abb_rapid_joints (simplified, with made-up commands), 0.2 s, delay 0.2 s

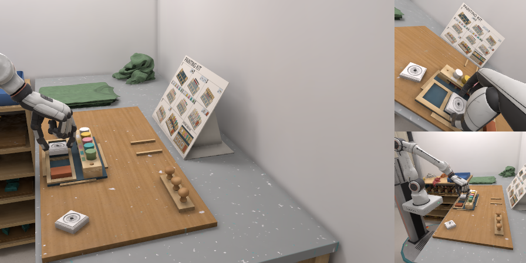R joints -21 -17 142 -21 21 16, 457 156 861, 0 0 -100, 97 23 0, 31, tips 21 33 177, 22 106 178, 9 64 90, -15 60 80, -31 60 73. Torso joints 391. Base. Camera 733 -1030 1416, 14 91 -40, 99 -14 4
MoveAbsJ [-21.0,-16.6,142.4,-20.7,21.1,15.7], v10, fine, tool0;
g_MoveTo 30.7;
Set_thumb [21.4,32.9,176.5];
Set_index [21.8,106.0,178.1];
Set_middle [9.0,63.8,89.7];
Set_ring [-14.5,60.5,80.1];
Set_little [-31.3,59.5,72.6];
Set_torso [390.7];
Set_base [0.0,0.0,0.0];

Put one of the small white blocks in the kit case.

MoveAbsJ [-21.3,-16.4,143.1,-23.0,19.6,19.4], v50, fine, tool0;
g_MoveTo 15.4;
Set_thumb [22.1,43.0,174.9];
Set_index [22.7,95.7,176.8];
Set_middle [9.0,63.3,89.9];
Set_ring [-14.4,60.1,80.2];
Set_little [-30.5,59.2,72.8];
Set_base [-0.1,-0.1,0.0];
